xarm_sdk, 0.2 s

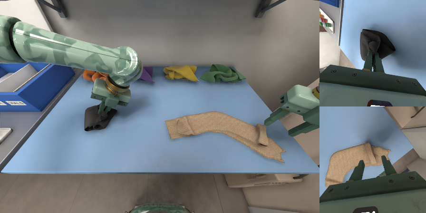R 398 -363 885, 1 0 -100, -58 -82 -1, 50. L 484 213 849, -16 59 -79, 20 -77 -61, 5. Base. Head 0 50. Camera 240 0 1167, 64 0 -77, 0 -100 0
right.set_servo_cartesian([398.3, -362.8, 884.7, -179.7, -0.6, -35.1])
right.set_gripper_position(389)
left.set_servo_cartesian([483.8, 212.5, 849.1, -142.4, 0.1, 14.9])
left.set_gripper_position(42)
base.move(0.0, 0.0, 0.0)
head.move(0.0, 50.0)

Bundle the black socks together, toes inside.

right.set_servo_cartesian([398.5, -363.0, 884.4, -179.7, -0.5, -35.1])
left.set_servo_cartesian([483.4, 208.4, 846.0, -142.4, 0.1, 14.8])
left.set_gripper_position(26)
base.move(0.1, 0.1, 0.0)
